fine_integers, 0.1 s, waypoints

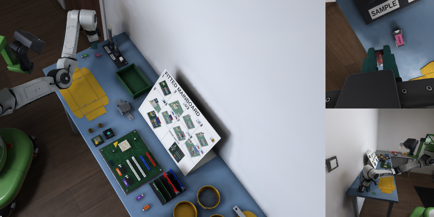R 562 617 847, 1 2 -100, 54 -84 -1, 15. Base. Camera 1105 -543 2425, -5 48 -88, 98 21 6
56242,61739,84736,-29945,-8826,-286,1499,0,0,0

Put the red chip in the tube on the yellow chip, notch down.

56234,60780,87761,-29245,-8917,-2424,916,-35,19,1
